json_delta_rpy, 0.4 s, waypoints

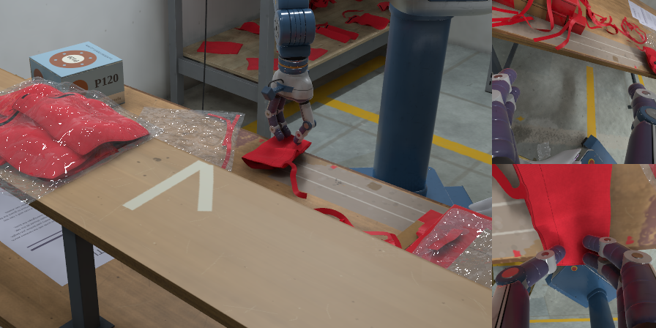R 511 -440 809, 1 1 -100, -73 -68 -1, 19, tips 0 -19 145, 12 18 147, -12 18 147. L 642 37 911, 43 -70 -57, -66 -68 33, 126, tips 0 75 145, 12 -74 147, -12 -74 147. Camera 2009 -675 1598, -87 8 -49, 8 100 2

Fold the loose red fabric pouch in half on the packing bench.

{"right": {"position": {"x": -1.0, "y": -16.7, "z": -29.4}, "rotation": {"roll": 0.0, "pitch": -0.1, "yaw": -0.1}, "thumb": {"thumb_x": 0.0, "thumb_y": -0.3, "thumb_z": 0.1}, "index": {"index_x": 0.0, "index_y": 0.1, "index_z": 0.1}, "middle": {"middle_x": 0.0, "middle_y": 0.4, "middle_z": 0.1}}, "left": {"position": {"x": 0.0, "y": -0.3, "z": 0.0}, "rotation": {"roll": 0.0, "pitch": -0.1, "yaw": 0.0}}}
